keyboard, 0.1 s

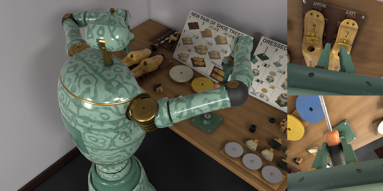R 332 930 983, -14 99 -4, 39 1 -92, 31. L -154 962 1326, 0 100 0, -71 0 71, 21. Base. Camera 1982, -4 71 71, 100 6 0

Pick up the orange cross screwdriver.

R> a18 f1 w15 e4 j1 x11
